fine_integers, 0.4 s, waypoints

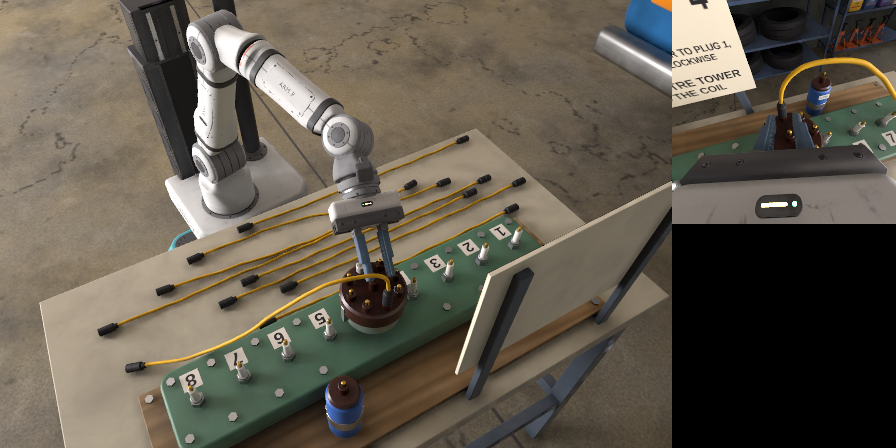R 732 2 200, 79 -30 -54, -34 -94 2, 24. Base. Camera 1095 -310 867, -55 36 -76, 57 82 -3
73235,237,19957,25615,-4354,14018,2375,0,0,0

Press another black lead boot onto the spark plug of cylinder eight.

65811,-5927,20717,28799,-516,8473,2375,17,0,1
